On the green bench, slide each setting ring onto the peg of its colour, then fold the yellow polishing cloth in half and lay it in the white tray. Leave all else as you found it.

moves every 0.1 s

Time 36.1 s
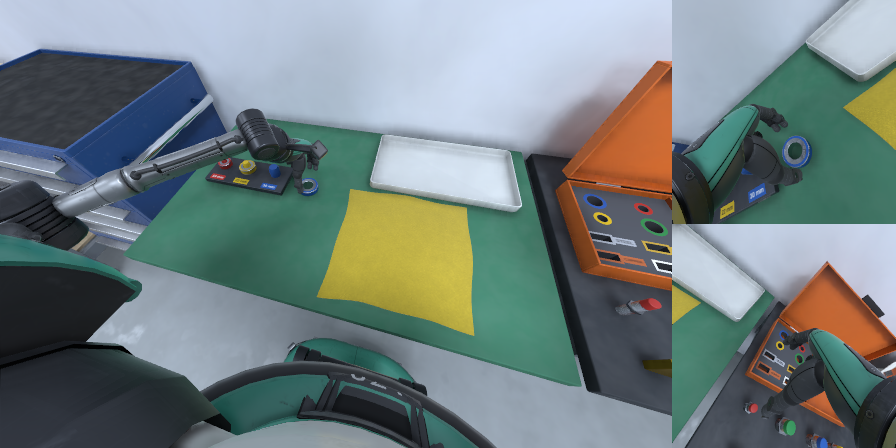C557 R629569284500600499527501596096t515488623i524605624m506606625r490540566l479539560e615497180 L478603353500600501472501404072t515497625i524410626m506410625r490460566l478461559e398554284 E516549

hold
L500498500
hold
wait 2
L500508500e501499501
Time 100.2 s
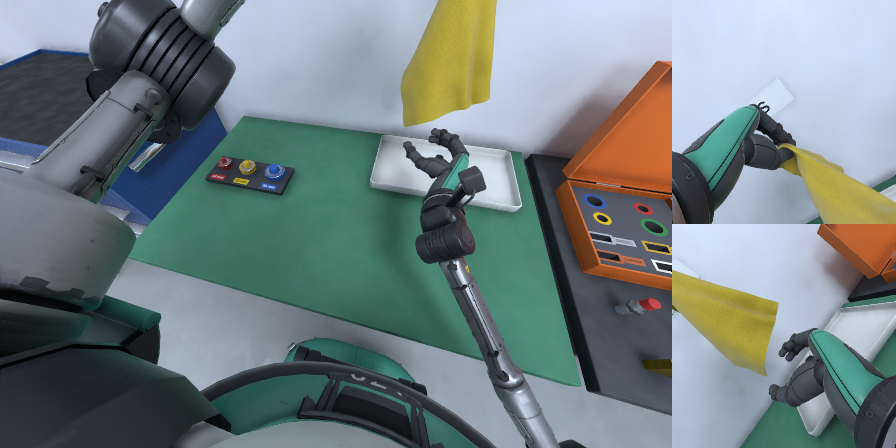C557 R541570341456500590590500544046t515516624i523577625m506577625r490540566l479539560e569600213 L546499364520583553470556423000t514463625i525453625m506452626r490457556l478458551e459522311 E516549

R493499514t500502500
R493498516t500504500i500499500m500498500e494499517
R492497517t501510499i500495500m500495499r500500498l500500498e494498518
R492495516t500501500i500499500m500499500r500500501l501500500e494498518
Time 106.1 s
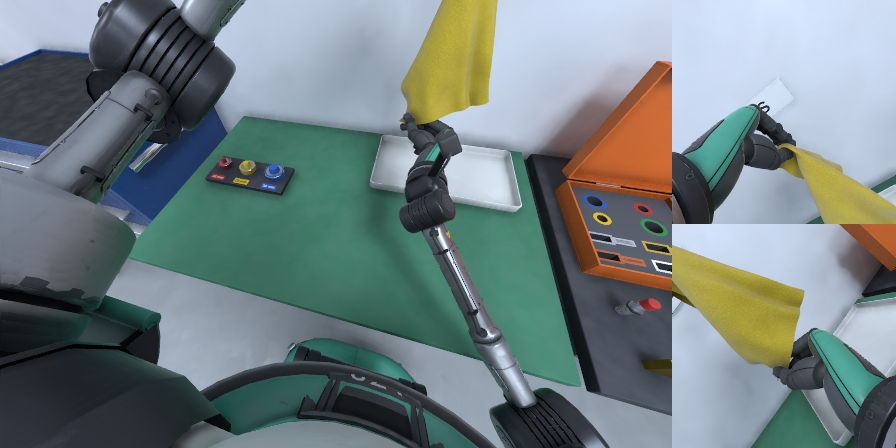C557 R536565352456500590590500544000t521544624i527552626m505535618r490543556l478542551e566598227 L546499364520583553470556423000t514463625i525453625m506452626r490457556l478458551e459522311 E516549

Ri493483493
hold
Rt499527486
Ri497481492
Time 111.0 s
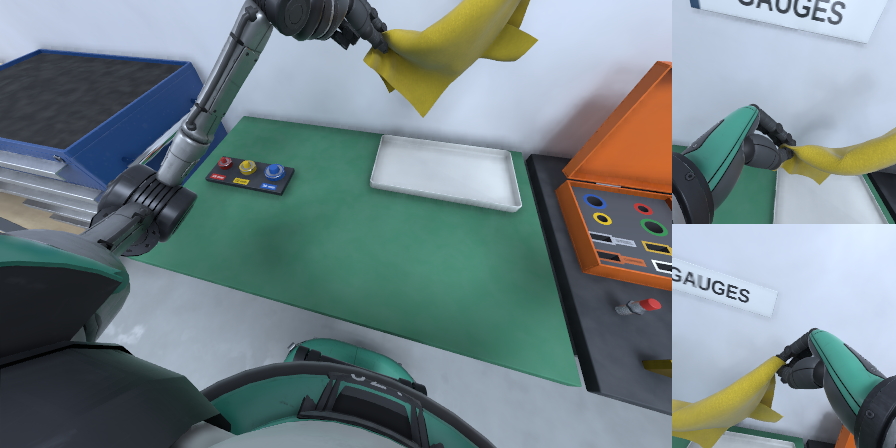C557 R571508354483573566537443573000t516548622i529552626m505536619r490543556l478542551e613537253 L520537368574564521512519402000t514463625i525453625m506452626r490457556l478458551e429565298 E516549

R485478509496497486500 L516524493494499491500
R484482509496498487500 L517522493495499492500
R483484508496498488500 L517518494495499492500
R484487507497498490500 L516515494495499493500
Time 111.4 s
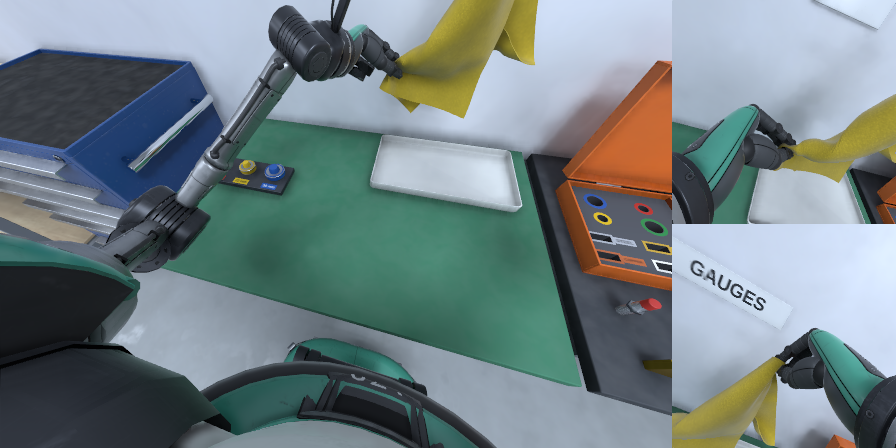C557 R565499357496580560522442579000t516549622i529552626m505536619r490543556l478542551e606527262 L527547365581555518516508402000t514463625i525453625m506452626r490457556l478458551e432572295 E516549

R486490507498498491500 L515512494496499494500
R488492506498498492500 L514510495497499495500
R489494504498499493500 L512507495497499496500
R493497502499499496500 L507505497498499497500
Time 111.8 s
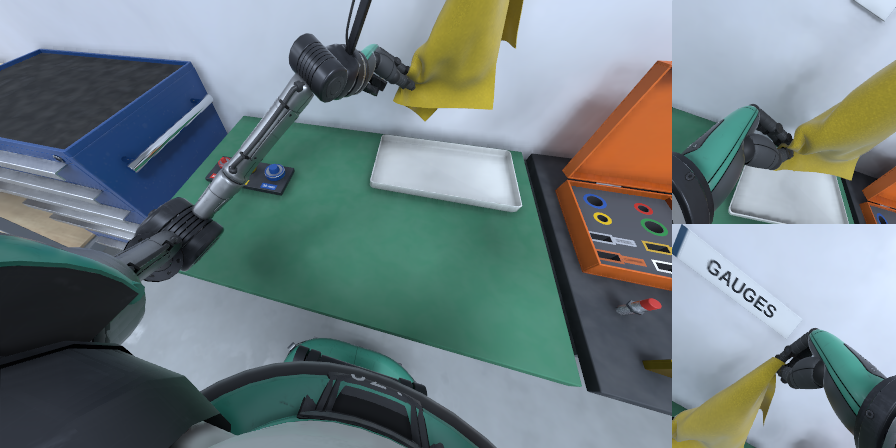C557 R559495360506582556511443582000t516549622i529552626m505537619r490543556l478542551e601522266 L534552362586549516518500402000t514463625i525453625m506452626r490457556l478458551e436576292 E516549

hold
hold
hold
hold
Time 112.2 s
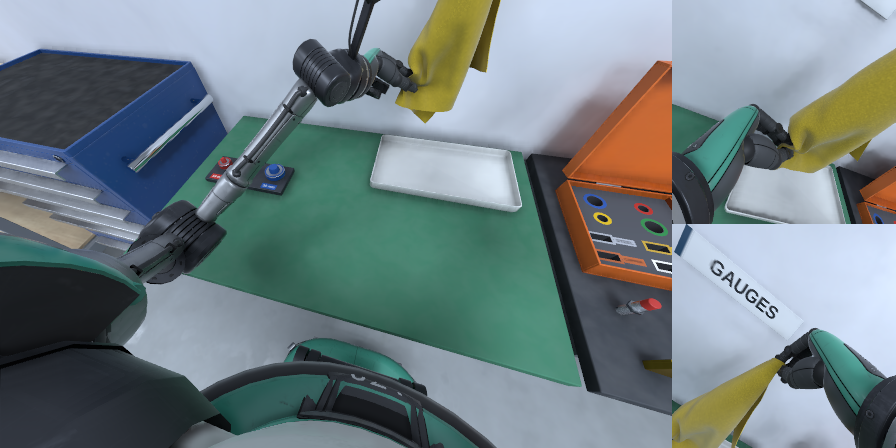C557 R558495361507583556510443582000t516549622i529552626m505537619r490543556l478542551e600522267 L535553362587548516518500402000t514463625i525453625m506452626r490457556l478458551e436576292 E516549

hold
hold
hold
hold
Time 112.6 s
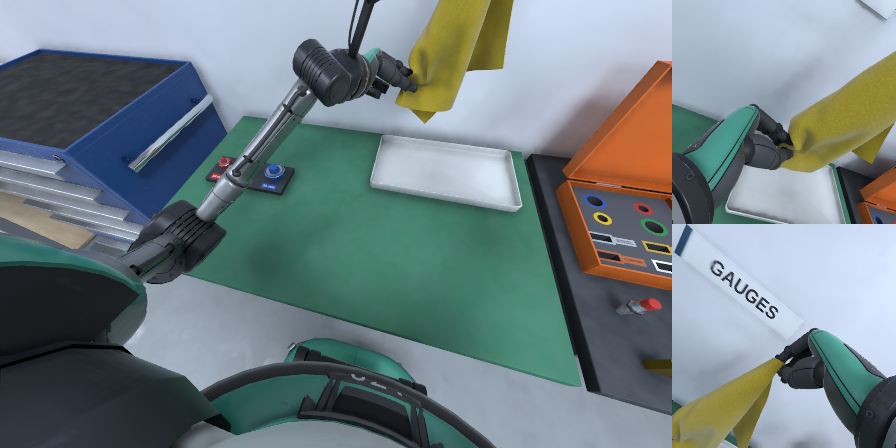C557 R558495361507582556510443582000t516549622i529552626m505537619r490543556l478542551e600522267 L535553362587548516518500402000t514463625i525453625m506452626r490457556l478458551e436576292 E516549

hold
hold
hold
hold
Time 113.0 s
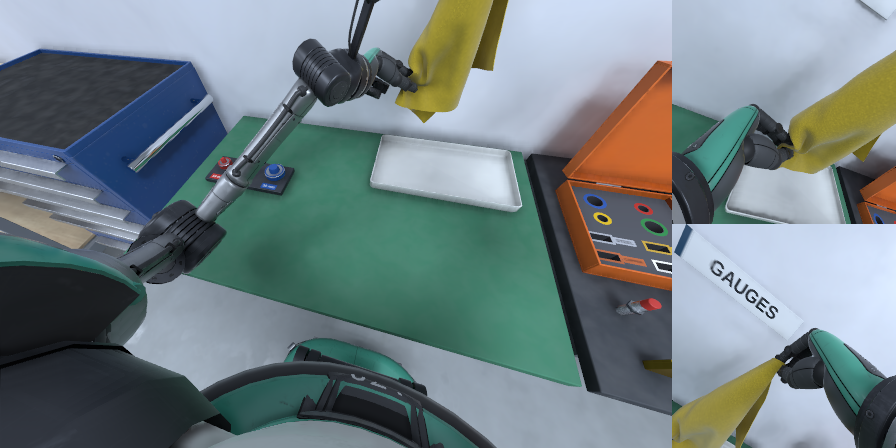C557 R558495361507582556510443582000t516549622i529552626m505537619r490543556l478542551e600522267 L535553362587548516518500402000t514463625i525453625m506452626r490457556l478458551e436576292 E516549

hold
hold
hold
hold
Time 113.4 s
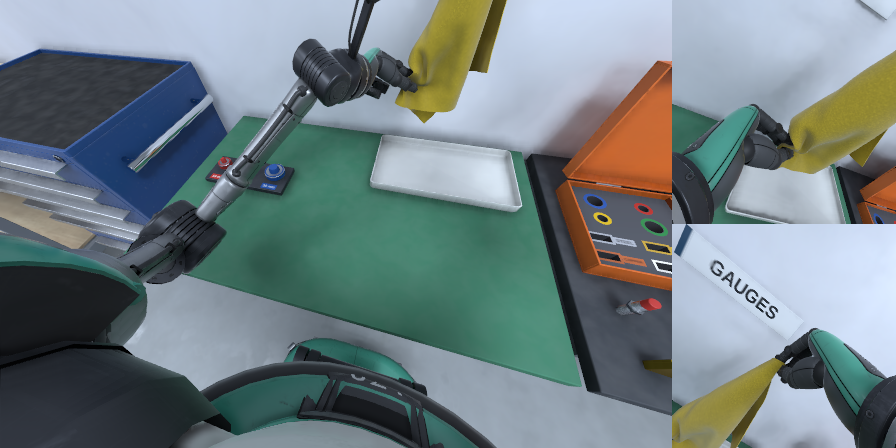C557 R558495361507582556510443582000t516549622i529552626m505537619r490543556l478542551e600522267 L535553362587548516518500402000t514463625i525453625m506452626r490457556l478458551e436576292 E516549

hold
hold
hold
hold
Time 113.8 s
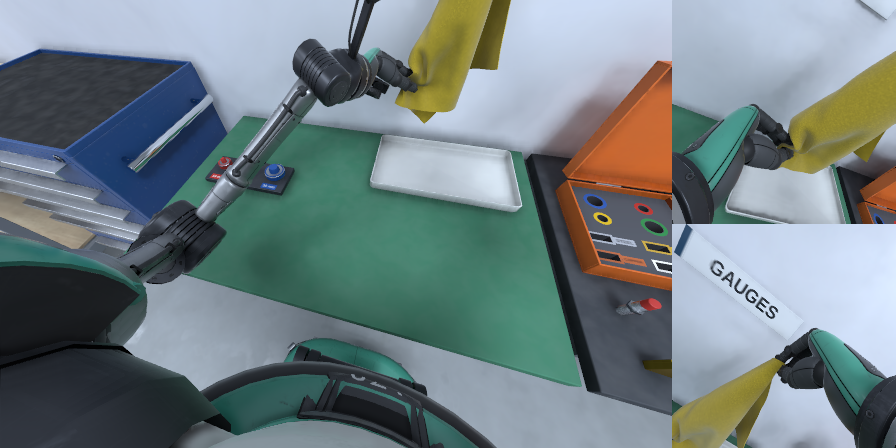C557 R558495361507582556510443582000t516549622i529552626m505537619r490543556l478542551e600522267 L535553362587548516518500402000t514463625i525453625m506452626r490457556l478458551e436576292 E516549

hold
hold
hold
hold
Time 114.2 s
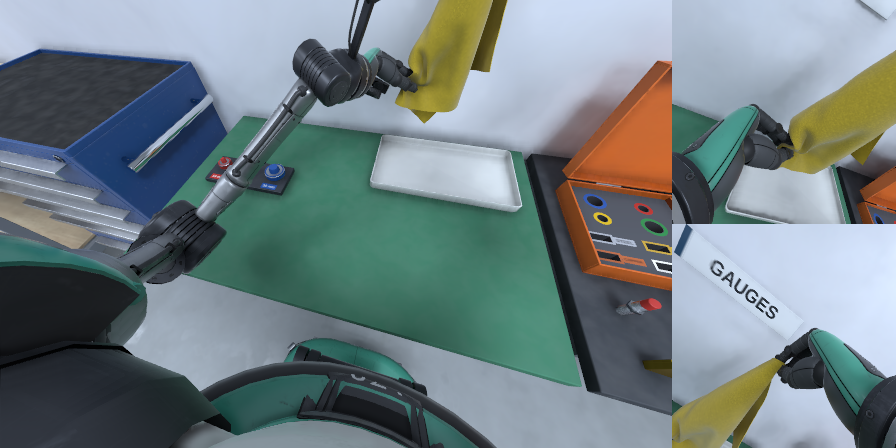C557 R558495361507582556510443582000t516549622i529552626m505537619r490543556l478542551e600522267 L535553362587548516518500402000t514463625i525453625m506452626r490457556l478458551e436576292 E516549

hold
hold
hold
hold
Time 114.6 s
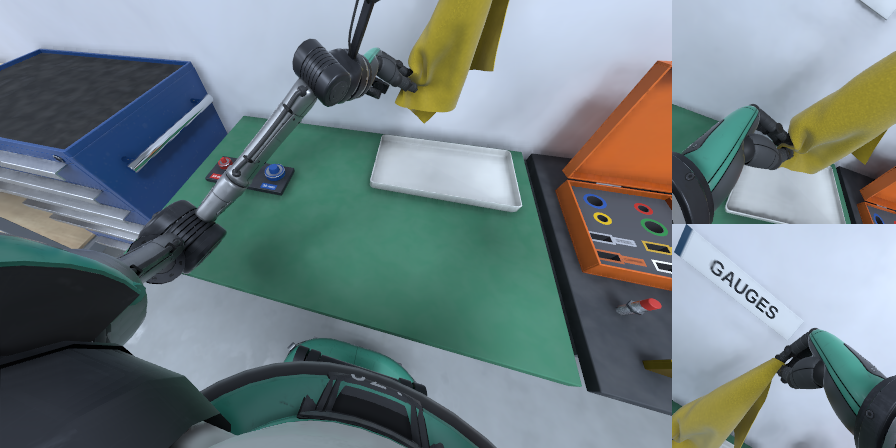C557 R558495361507582556510443582000t516549622i529552626m505537619r490543556l478542551e600522267 L535553362587548516518500402000t514463625i525453625m506452626r490457556l478458551e436576292 E516549

hold
hold
hold
Li494513494m498515491
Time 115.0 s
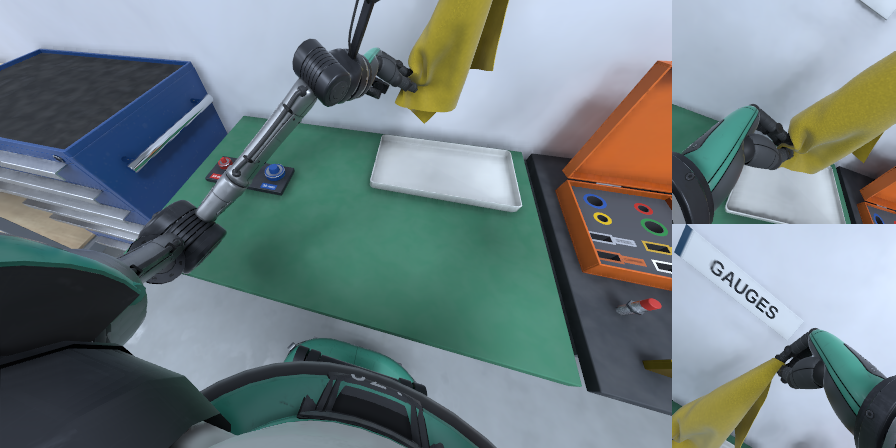C557 R558495361507582556510443582000t516549622i529552626m505537619r490543556l478542551e600522267 L535553362587548516518500402000t514463625i525453625m506452626r490457556l478458551e436576292 E516549

Lt503481491i497503498m499504495r500501502l500501501
Lt501504499i500485502m501483501r500501504l501502505
Lt501521500i500470502m500472501r500503508l501502508
Lt501526500i500472500m500474500r500501505
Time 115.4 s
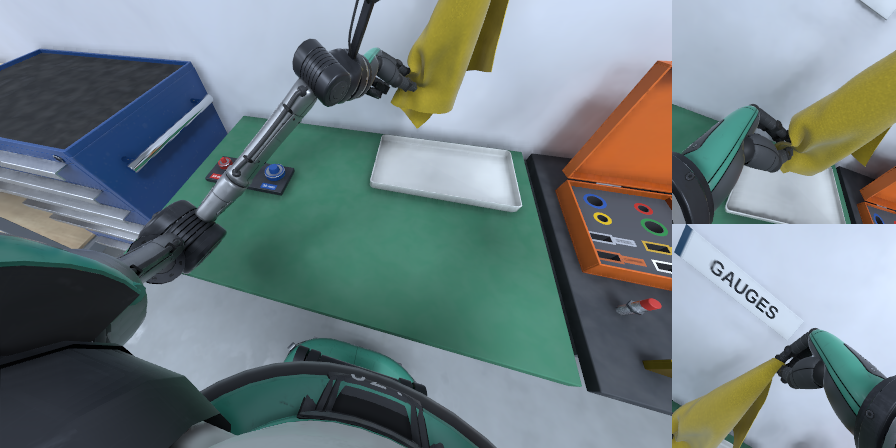C557 R558495361507582556510443582000t516549622i529552626m505537619r490543556l478542551e600522267 L535553362587548516518500402011t515465624i524441627m507438626r490458560l479460555e436576292 E516549

Lt500521501i499479499m500483499
Lt500509500m500492499r500500502l500500502
Lt500502500
Lm500499500r500500502
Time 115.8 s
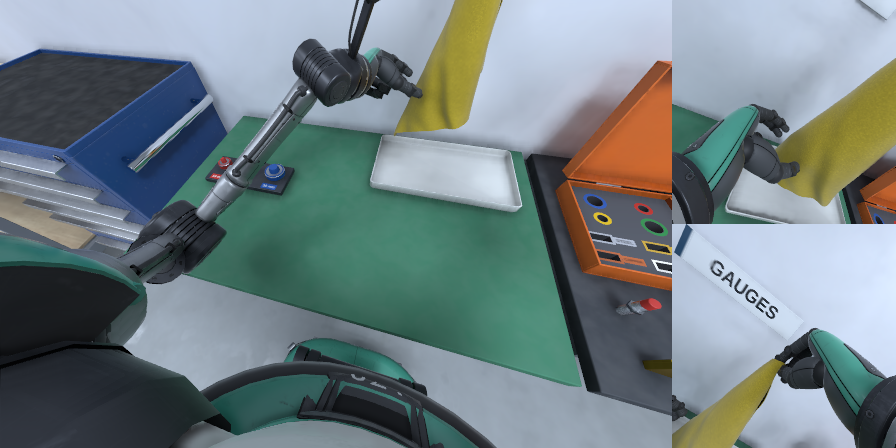C557 R558495361507582556510443582000t516549622i529552626m505537619r490543556l478542551e600522267 L535553362587548516518500402051t515486625i523421626m506421625r490459564l479461559e436576292 E516549

Lr500500502
hold
L499499500r500501501
hold
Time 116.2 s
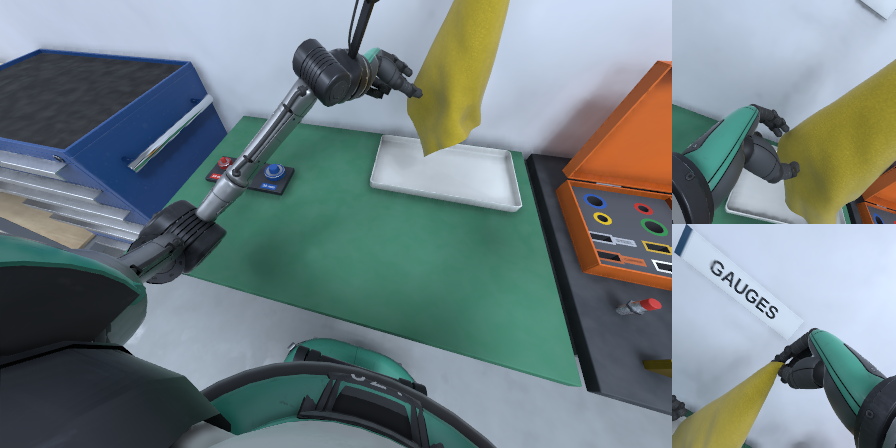C557 R558495361507582556510443582000t516549622i529552626m505537619r490543556l478542551e600522267 L535553362587548516518500402051t515486624i523420626m506421625r490459566l479461560e436576292 E516549

L498498499
L496497499
L492496498500500499500
L487494497501500497500
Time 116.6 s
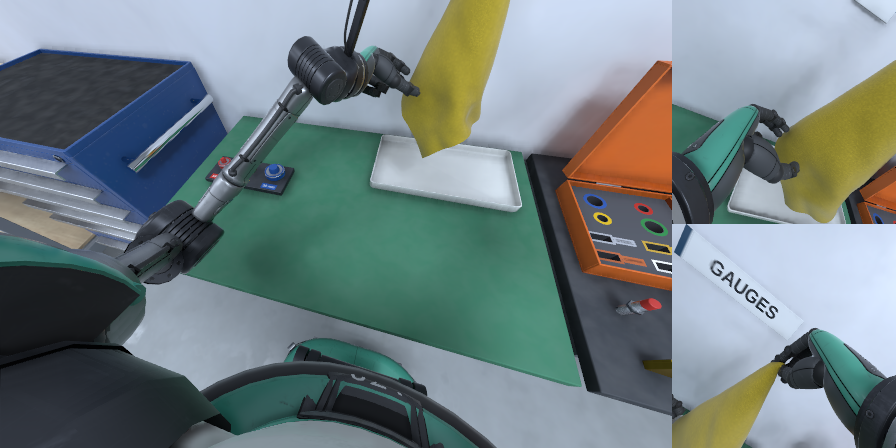C557 R558495361507582556510443582000t516549622i529552626m505537619r490543556l478542551e600522266 L533552362587547516518500402051t515486624i523420626m506421625r490460566l479461560e435576292 E516549

L481492496501500495500
L477494495501500494500e477502490
L475504495501500494500
L476516494501501494500
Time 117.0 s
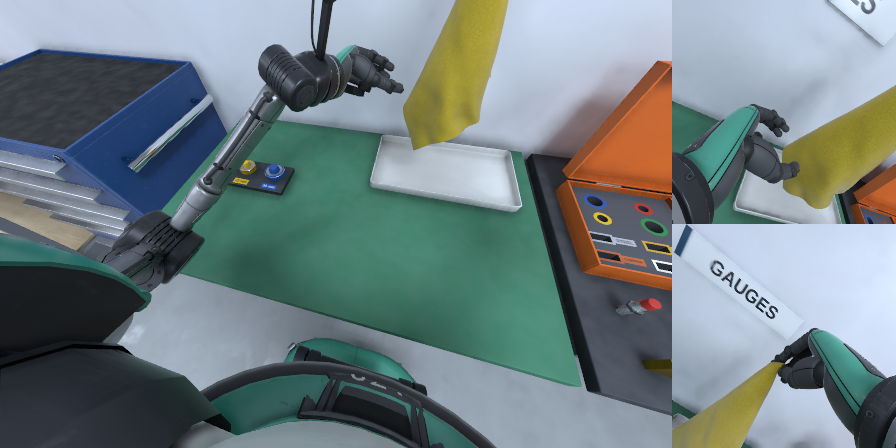C557 R558495361507582556510443582000t516549622i529552626m505537619r490543556l478542551e600522267 L525549360590541517518500402051t515486624i523420626m506421625r490460566l479461560e426578287 E516549

L483521494501501494500
L489521495501500494500
L493517497501500495500
L496512498501500496500
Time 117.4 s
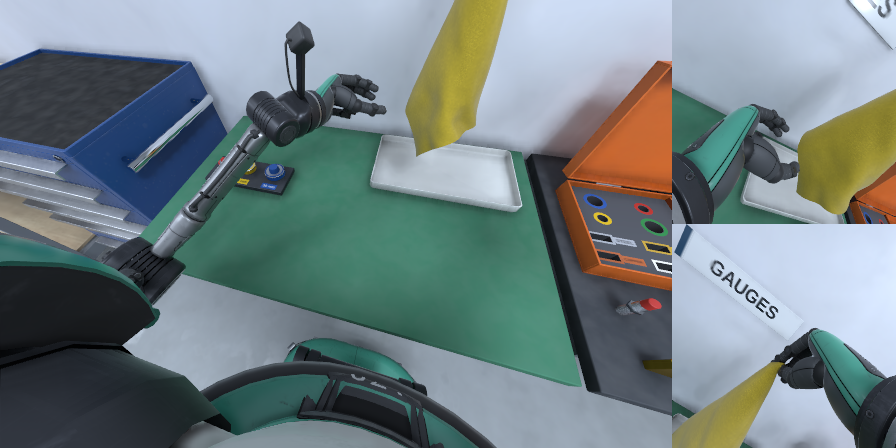C557 R558495361507582556510443582000t516549622i529552626m505537619r490543556l478542551e601522267 L518559358593532517518500402051t515486624i523420626m506421625r490460566l479461560e419583277 E516549

L498506499500500497500
hold
hold
hold
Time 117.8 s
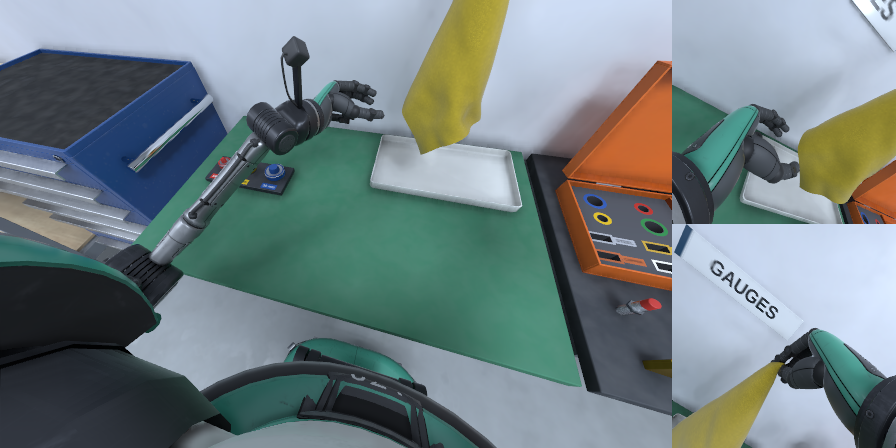C557 R558495361507582556510443582000t516549622i529552626m505537619r490543556l478542551e601522267 L517560358594529517518500402051t515486624i523420626m506421625r490460566l479461560e418584275 E516549

hold
hold
L501499500
hold
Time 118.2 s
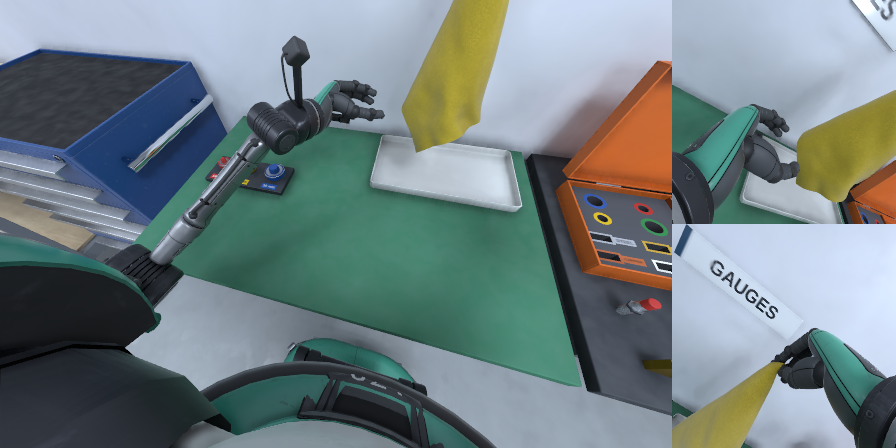C557 R558495361507582556510443582000t516549622i529552626m505537619r490543556l478542551e600522267 L518560358594529517518500402051t515486624i523420626m506421625r490460566l479461560e419584275 E516549

hold
hold
hold
hold
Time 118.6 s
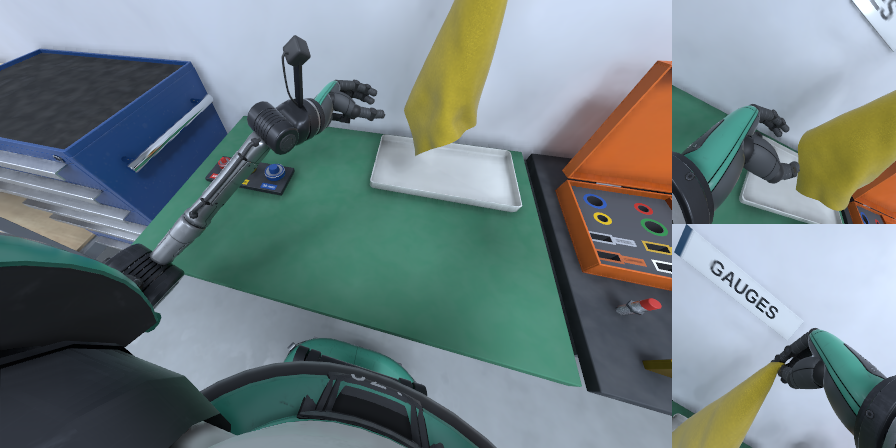C557 R558495361507582556510443582000t516549622i529552626m505537619r490543556l478542551e600522267 L518560358594529517518500402051t515486624i523420626m506421625r490460566l479461560e419584275 E516549

hold
hold
hold
hold
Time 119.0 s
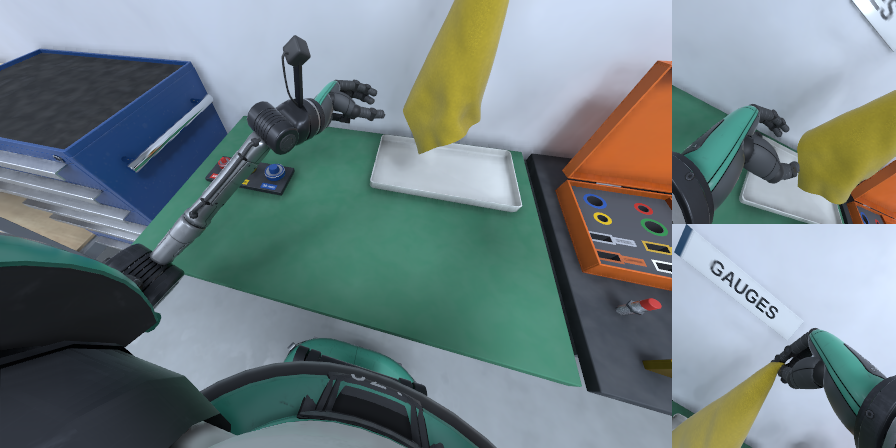C557 R558495361507582556510443582000t516549622i529552626m505537619r490543556l478542551e600522267 L518560358594529517518500402051t515486624i523420626m506421625r490460566l479461560e419584275 E516549

hold
hold
hold
hold
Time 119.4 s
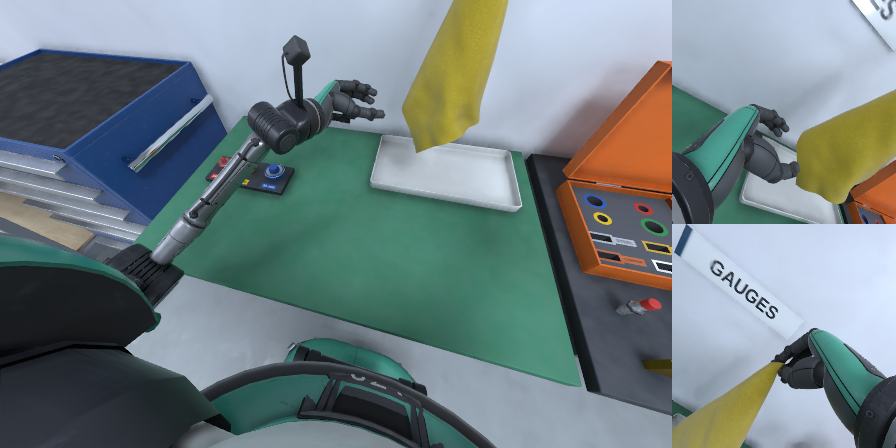C557 R558495361507582556510443582000t516549622i529552626m505537619r490543556l478542551e600522267 L518560358594529517518500402051t515486624i523420626m506421625r490460566l479461560e419584275 E516549

hold
hold
hold
hold
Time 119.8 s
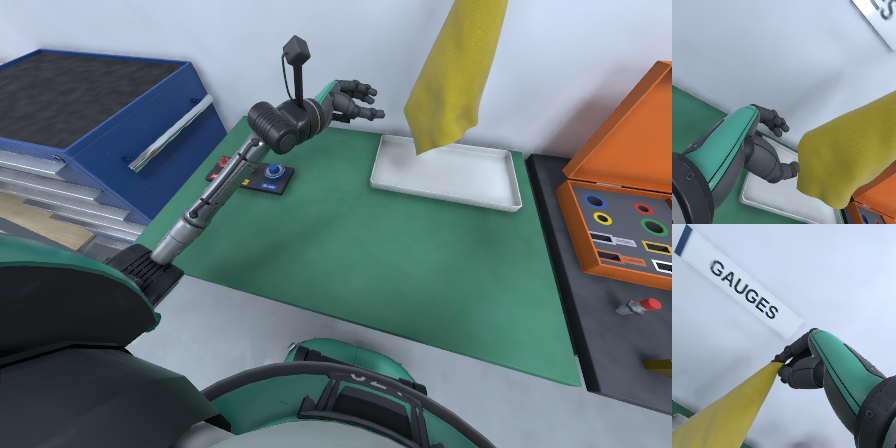C557 R558495361507582556510443582000t516549622i529552626m505537619r490543556l478542551e600522267 L518560358594529517518500402051t515486624i523420626m506421625r490460566l479461560e419584275 E516549

hold
hold
hold
hold
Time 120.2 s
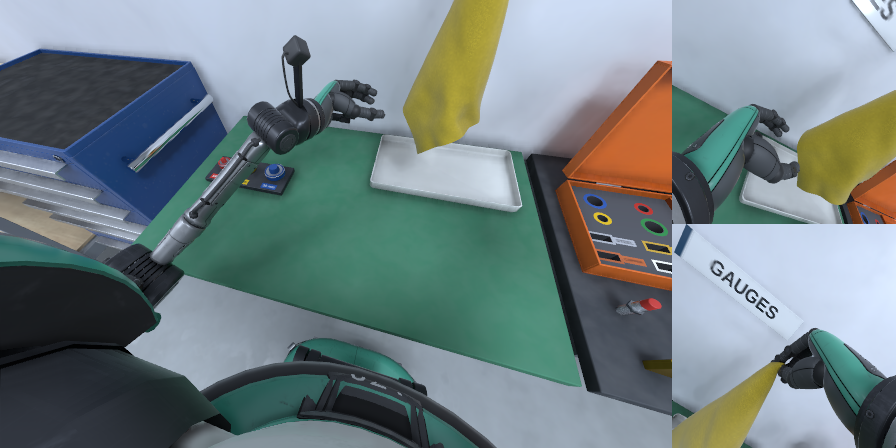C557 R558495361507582556510443582000t516549622i529552626m505537619r490543556l478542551e600522267 L518560358594529517518500402051t515486624i523420626m506421625r490460566l479461560e419584275 E516549

hold
hold
hold
hold
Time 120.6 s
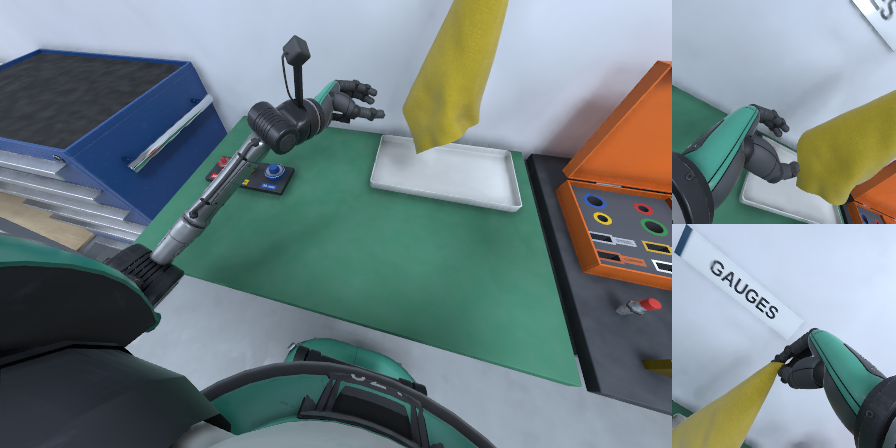C557 R558495361507582556510443582000t516549622i529552626m505537619r490543556l478542551e600522267 L518560358594529517518500402051t515486624i523420626m506421625r490460566l479461560e419584275 E516549

hold
hold
hold
hold
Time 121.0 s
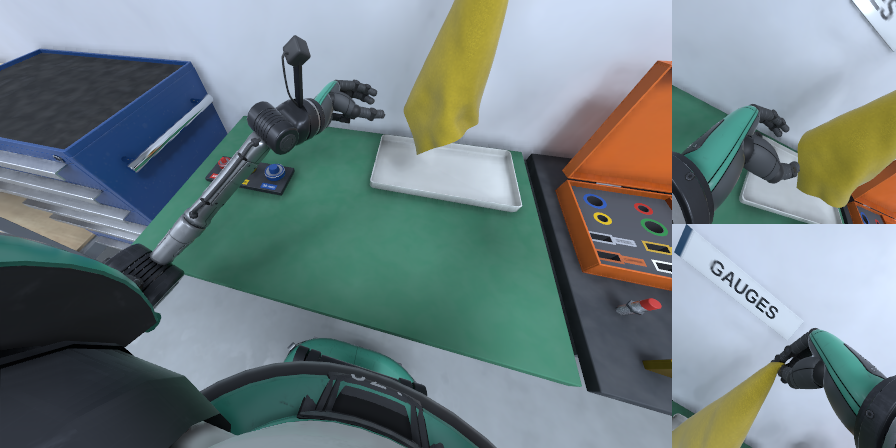C557 R558495361507582556510443582000t516549622i529552626m505537619r490543556l478542551e600522267 L518560358594529517518500402051t515486624i523420626m506421625r490460566l479461560e419584275 E516549

hold
hold
hold
hold
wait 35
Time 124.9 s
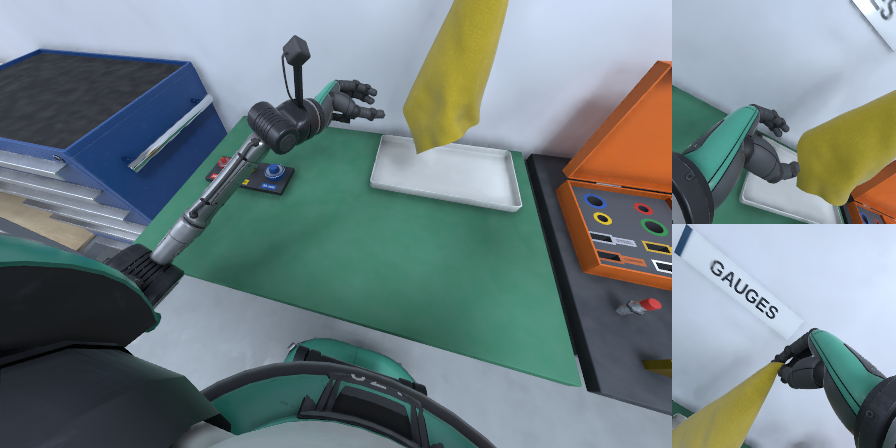C557 R558495361507582556510443582000t516549622i529552626m505537619r490543556l478542551e600522267 L518560358594529517518500402051t515486624i523420626m506421625r490460566l479461560e419584275 E516549

R500499500500496500500
R501499500500492500500t502519491i491486494m500499500
R502500499500489500500t501516493i492487495m500500501
R503499498500487500500t501514494i493488495m500501501
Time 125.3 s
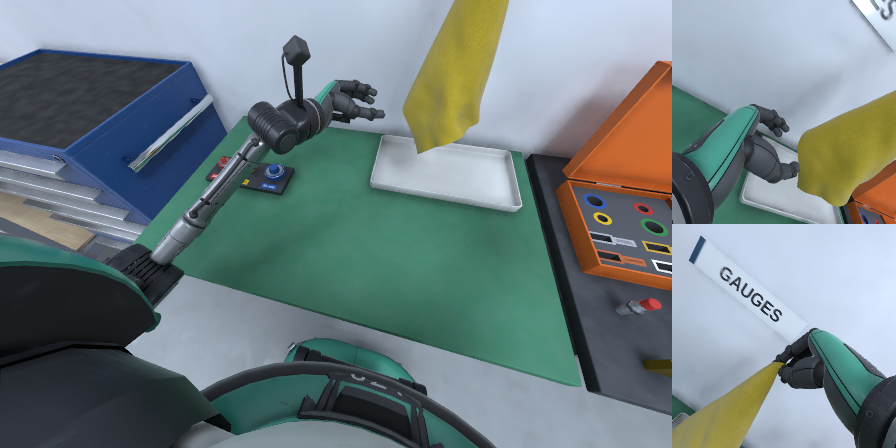C557 R558495361501583556501444583000t515549622i526553627m505537620r490543556l478542551e602523265 L518560358594529517518500402051t515486624i523420626m506421625r490460566l479461560e419584275 E516549

R503499498500486500500t502512494m500501501
R502500498500486500500t501511495i494487495m500502501
R503500498500485501500i495488495
R503499498500484501500t501510496i495488496e506504494
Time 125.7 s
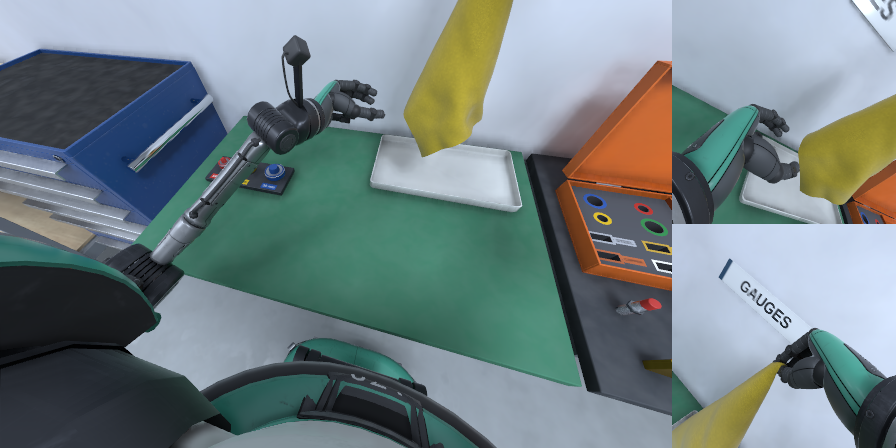C557 R559495360489583555484444581000t515549622i526553627m505537620r490543556l478542551e605526263 L518560358594529517518500402051t515486624i523420626m506421625r490460566l479461560e419584275 E516549

R503499497500483500500m500502502
R504499497501483500500t501509496
R503500498500483500500
R503500498500483500500
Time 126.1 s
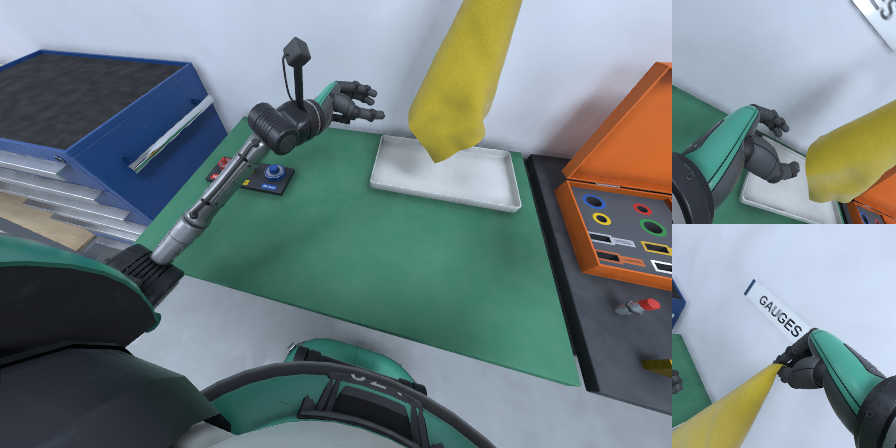C557 R560495359476583551464444574000t515548623i526553627m505537620r490543556l478542551e606528263 L518560358594530517518500402051t515486624i523420626m506421625r490460566l479461560e419584275 E516549

R503500498500483500500
R503500498500483500500i496489496
R502499498500483500500
R502499498500484500500
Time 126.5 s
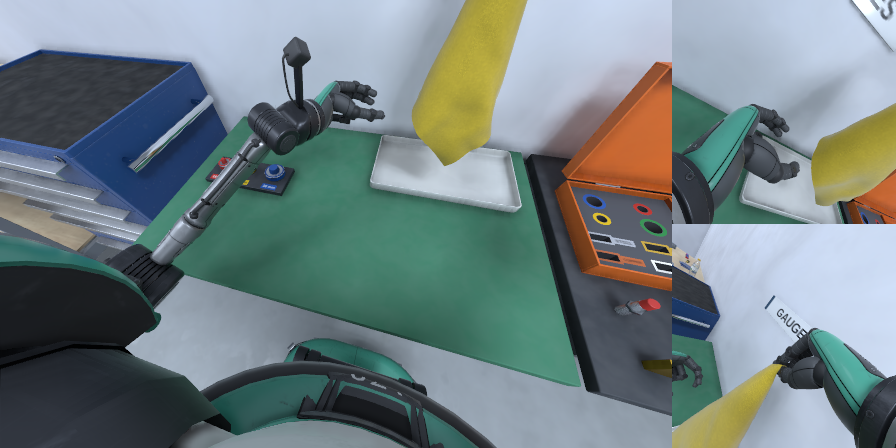C557 R560495358465583544448444564000t515547623i525553627m505537620r490543556l478542551e603527265 L518560358594530517518500402051t515486624i523420626m506421625r490460566l479461560e419584275 E516549

R502500498500484501500m500503502
R502500499500485500500
R502500499500486500500
R501499499500487500500
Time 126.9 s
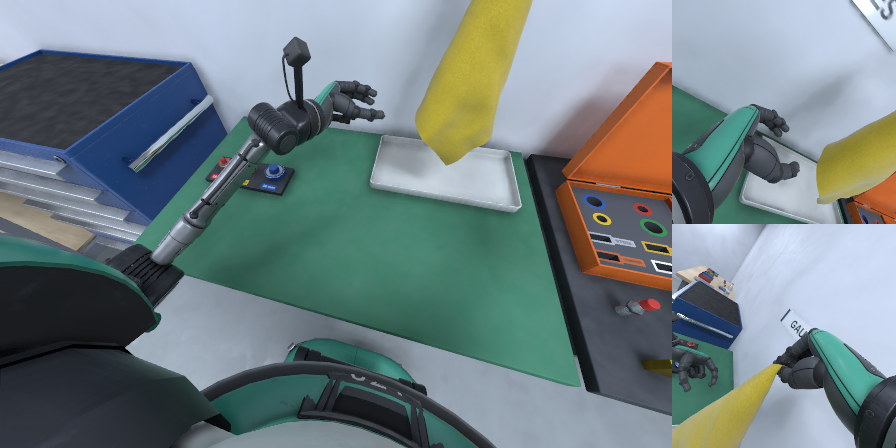C557 R561495357455582535435443550000t515547623i525553626m505537620r490543556l478542551e598524269 L518560358594530517518500402051t515486624i523420626m506421625r490460566l479461560e419584275 E516549

R500500500500489500500
R500500501500491500500
R500499500500494499500
hold
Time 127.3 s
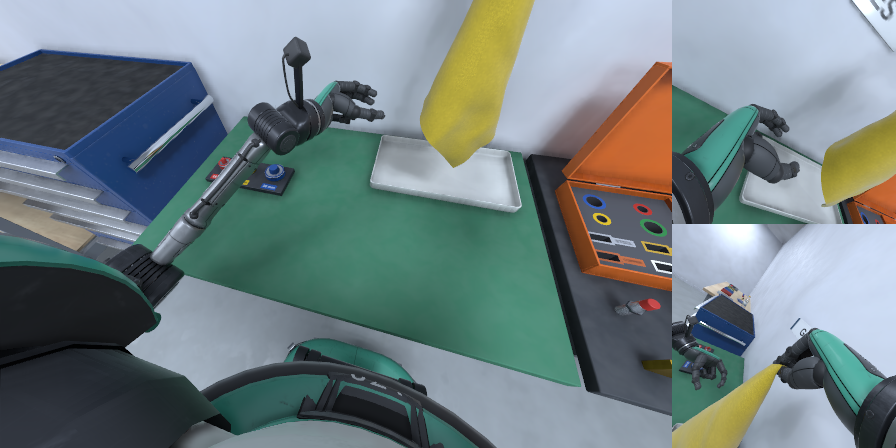C557 R561495357450582527427443539000t515547623i525553626m505537620r490543556l478542551e593518271 L518560358594529517518500402051t515486624i523420626m506421625r490460566l479461560e419584275 E516549

hold
hold
hold
R500500500
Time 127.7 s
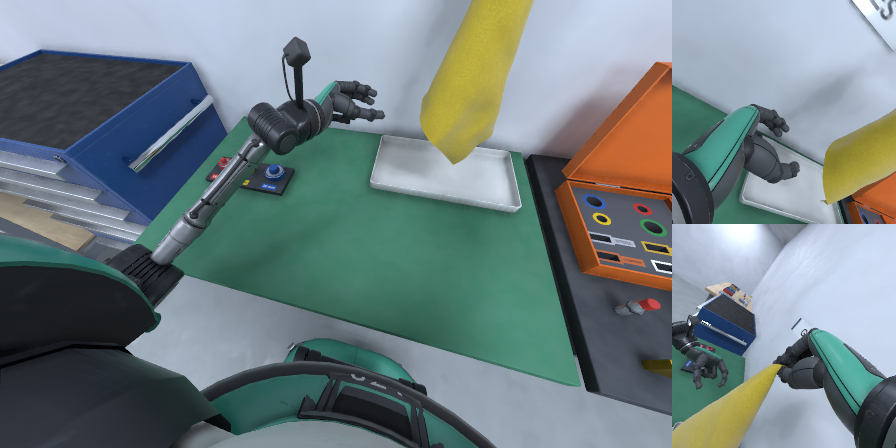C557 R561495357450583527427444539000t515547623i525553626m505537620r490543556l478542551e593518271 L518560358594529517518500402051t515486624i523420626m506421625r490460566l479461560e419584275 E516549

hold
hold
hold
hold
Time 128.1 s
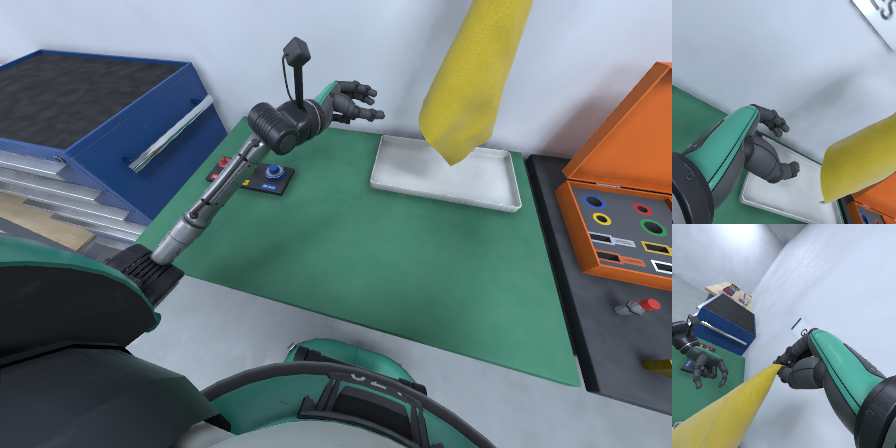C557 R561495357451583527427444539000t515547623i525553626m505537620r490543556l478542551e593518271 L518560358594529517518500402051t515486624i523420626m506421625r490460566l479461560e419584275 E516549

hold
hold
hold
hold
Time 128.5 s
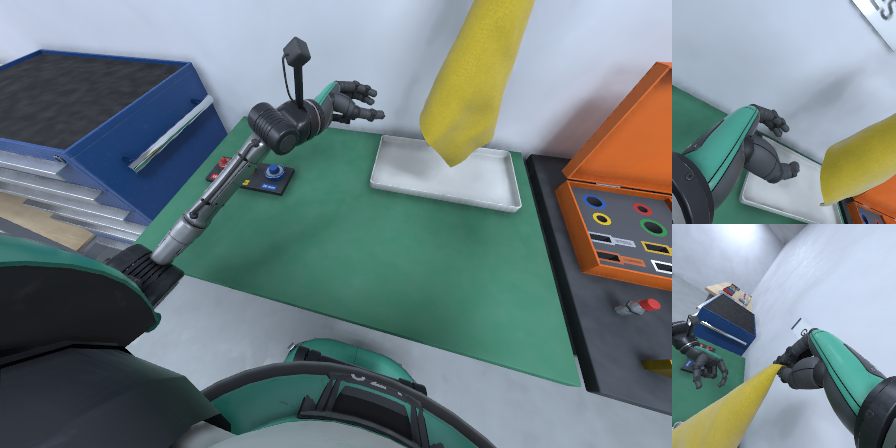C557 R561495357451583527427444539000t515547623i525553626m505537620r490543556l478542551e593518271 L518560358594529517518500402051t515486624i523420626m506421625r490460566l479461560e419584275 E516549

hold
hold
hold
hold
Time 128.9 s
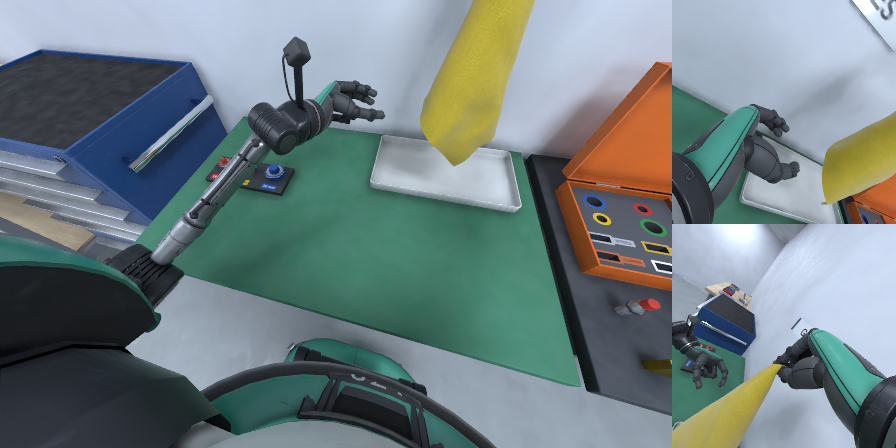C557 R561495357451583527427444539000t515547623i525553626m505537620r490543556l478542551e593518271 L518560358594529517518500402051t515486624i523420626m506421625r490460566l479461560e419584275 E516549

hold
hold
hold
hold
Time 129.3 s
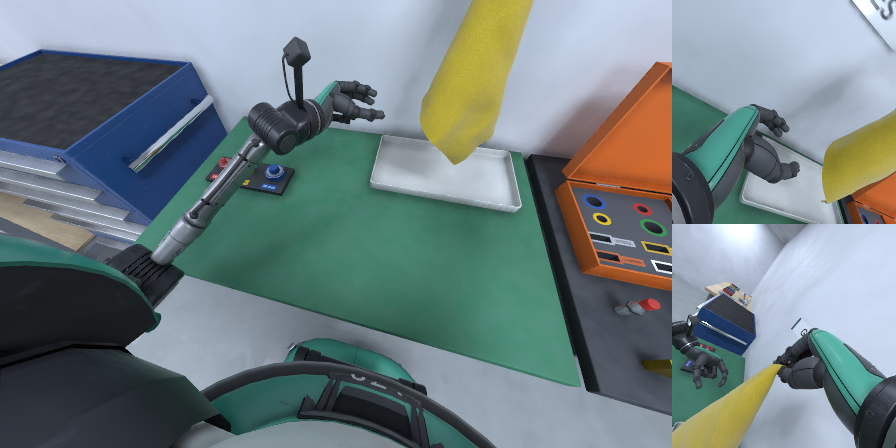C557 R561495357451583527427444539000t515547623i525553626m505537620r490543556l478542551e593518271 L518560358594529517518500402051t515486624i523420626m506421625r490460566l479461560e419584275 E516549

hold
hold
hold
hold
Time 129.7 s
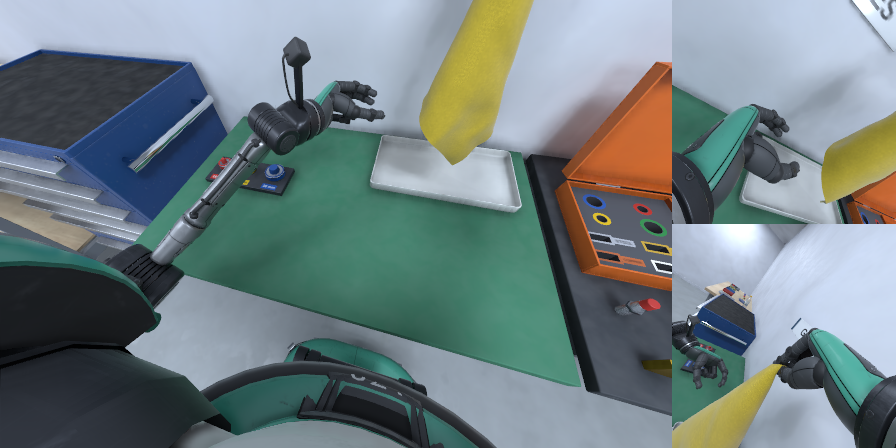C557 R561495357451583527427444539000t515547623i525553626m505537620r490543556l478542551e593518271 L518560358594529517518500402051t515486624i523420626m506421625r490460566l479461560e419584275 E516549

hold
hold
hold
hold
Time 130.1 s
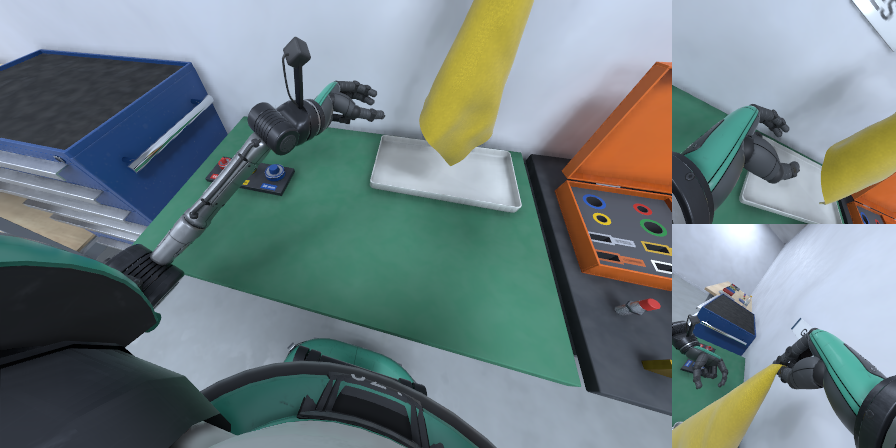C557 R561495357451583527427444539000t515547623i525553626m505537620r490543556l478542551e593518271 L518560358594529517518500402051t515486624i523420626m506421625r490460566l479461560e419584275 E516549

hold
hold
hold
hold
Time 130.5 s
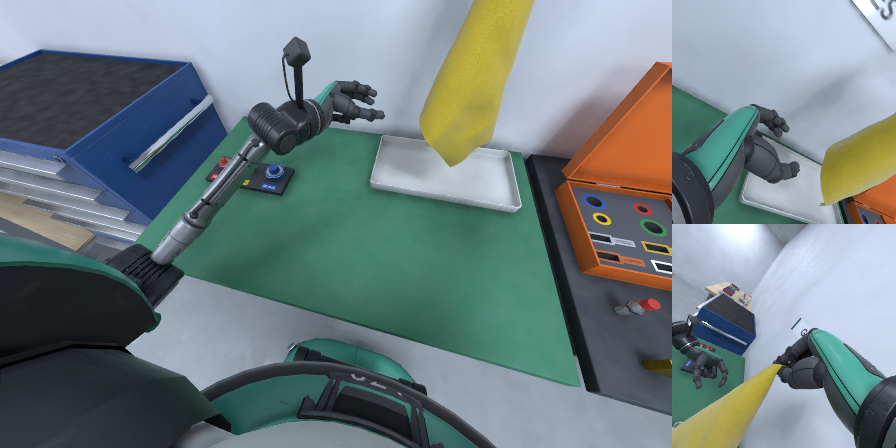C557 R561495357451583527427444539000t515547623i525553626m505537620r490543556l478542551e593518271 L518560358594529517518500402051t515486624i523420626m506421625r490460566l479461560e419584275 E516549

R499499495 L499500499
R497499490500499500500 L498501497
R496500485500495500500 L497503495500503500500
R495499482500491499500 L496504494501505500500
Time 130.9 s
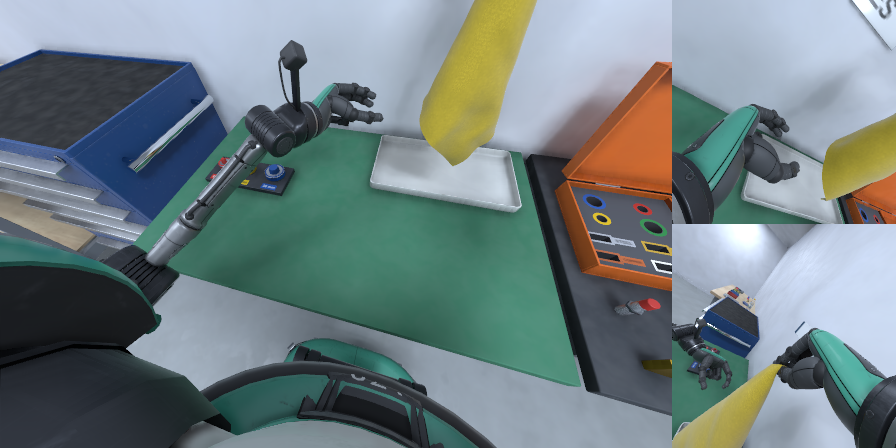C557 R560495352449583525425444535000t515547623i525553626m505538620r490543556l478542551e594520271 L517561357594530514515500401051t515486624i523420626m506421625r490460566l479461560e417583275 E516549

R493500478500489498500 L495505493500506500500
R492500474499488497500 L495504492500507500500
R493500473499486497500e503500497 L495504492500508500500
R492499472500485497500 L494505492500508500500
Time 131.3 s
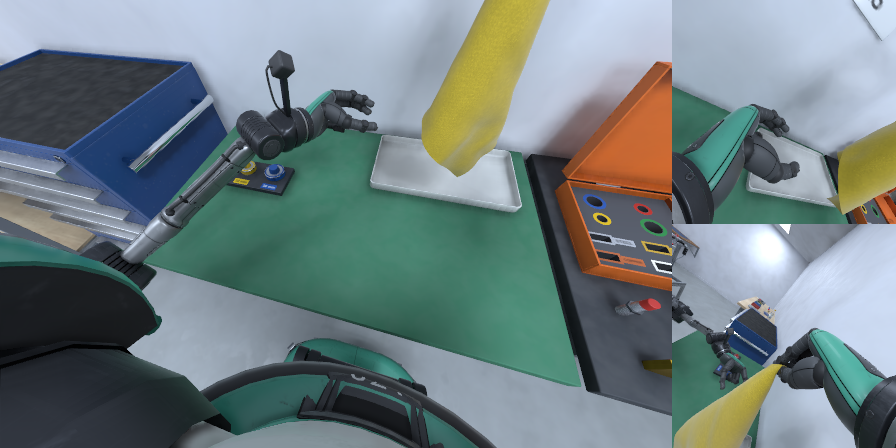C557 R557495341449585515418447521000t515547623i525553626m505538620r490543556l478542551e596521270 L515563353595529504504500400051t515486624i523420626m506421625r490460566l479461560e410579274 E516549

R492499473500485497500 L494505492500509500500
R492499473499484497500 L494505492500509500500
R492499473499484497500 L494505492500509500500
R492499473499484497500 L494505492500509500500
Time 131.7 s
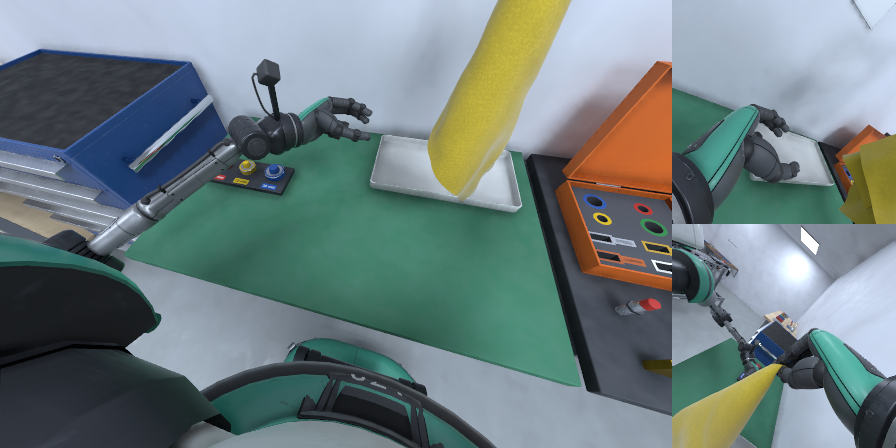C557 R553495328451587503413451501000t515547623i525553626m505538620r490543556l478542551e595522270 L512566349595529492491500400051t515486624i523420626m506421625r490460566l479461560e402571274 E516549

R492500474499484497500 L495504493500509500500
R492500477499485497500e497497501 L495504494500508500500e489483504
R493500481500486497500e500493499 L496504495500507500500e493488503
R495499485500487498500e499490499 L497503496500507500500e497495501
